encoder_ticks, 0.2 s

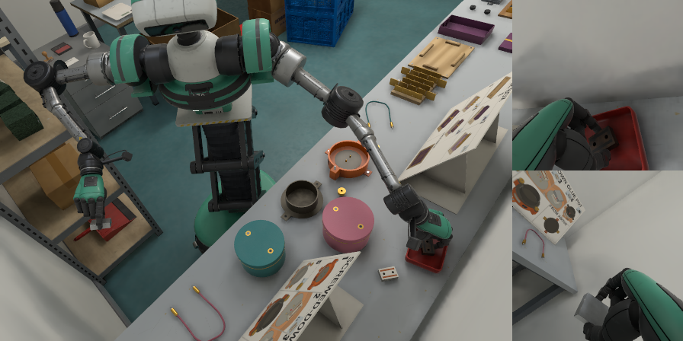R joints 68 93 -83 134 -2 -32 71, 492 -281 991, 59 -8 -80, 76 38 53, 19, tips 15 23 124, 15 70 125, 6 45 63, -10 43 56, -22 42 51. L joints 61 51 -44 47 27 -77 75, 557 631 874, 0 -1 -100, -12 -99 1, 14, tips 15 -27 124, 16 -66 126, 7 -45 63, -10 -43 56, -22 -42 51. Torso joints 272. Base. Camera 977 283 1778, -62 -11 -77, -1 99 -13
2825,3108,1106,3578,2028,1686,2854,19,15,23,124,15,70,125,6,45,63,-10,43,56,-22,42,51,2739,2627,1552,2582,2359,1173,2906,14,15,-27,124,16,-66,126,7,-45,63,-10,-43,56,-22,-42,51,272,0,0,2048

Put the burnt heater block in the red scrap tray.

2825,3108,1107,3578,2028,1685,2854,4,17,43,119,18,51,120,6,45,64,-11,43,55,-21,42,51,2736,2622,1552,2572,2356,1183,2908,0,18,-42,120,18,-51,121,7,-45,63,-10,-42,56,-21,-41,52,272,0,0,2048
